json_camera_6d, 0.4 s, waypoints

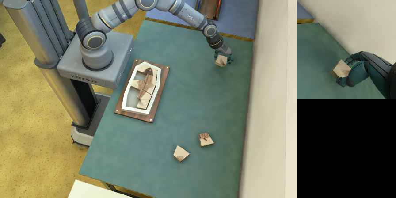R 367 -197 1217, 0 49 87, 94 30 -17, 44, tips 13 12 104, 20 68 105, 5 70 105. Base. Camera 1025, 0 -49 -87
{"arm": {"position": [0.367, -0.197, 1.217], "rotation": [0.342, -0.819, 0.460, 0.940, 0.296, -0.171], "gripper": 0.044, "thumb": [0.013, 0.012, 0.104], "index": [0.020, 0.068, 0.105], "middle": [0.005, 0.070, 0.105]}, "base": [0.000, 0.000, 0.000]}

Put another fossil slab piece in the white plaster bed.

{"arm": {"position": [0.247, -0.151, 1.177], "rotation": [-0.141, -0.863, 0.485, 0.990, -0.120, 0.074], "gripper": 0.030, "thumb": [0.014, 0.031, 0.101], "index": [0.019, 0.058, 0.104], "middle": [0.005, 0.059, 0.103]}, "base": [0.000, 0.000, 0.000]}
